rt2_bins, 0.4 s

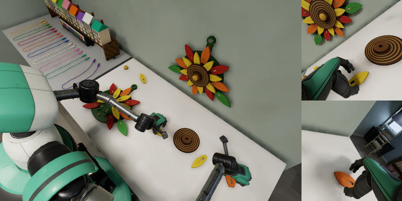R 568 -569 38, 1 0 -100, 60 -80 1, 52, tips 15 13 125, 23 80 125, 6 80 125, -10 40 66, -22 39 59. L 498 -169 37, 1 0 -100, -99 -14 -1, 45, tips 15 -17 124, 24 -77 125, 7 -77 125, -10 -40 66, -21 -39 60. Base. Camera 163 -450 855, 43 44 -79, 71 -70 0

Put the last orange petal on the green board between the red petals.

0 128 128 110 128 128 128 116 128 128 128 128 128 128 128 128 128 128 128 128 128 128 128 128 128 111 128 128 128 134 128 128 128 128 128 128 128 128 128 128 128 128 128 128 128 128 128 128
